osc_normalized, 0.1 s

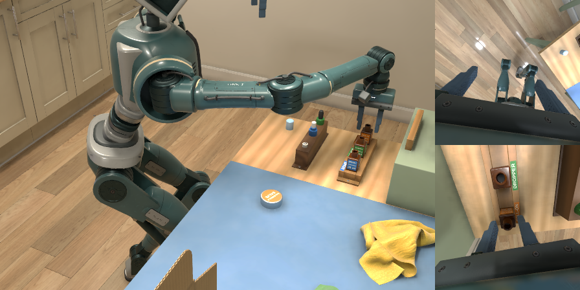R 621 -244 878, 0 -1 -100, -87 49 0, 39. L 377 177 1100, 0 0 -100, 0 -100 0, 110. Base. Camera -10 -1495 1687, 12 83 -55, 99 -15 0

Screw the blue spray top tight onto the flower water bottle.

[-0.018, 0.002, 0.085, 0.001, 0.006, 0.284, 0.30, 0.000, 0.000, 0.000, 0.000, 0.000, 0.000, -1.00, 0.000, 0.000, 0.000]
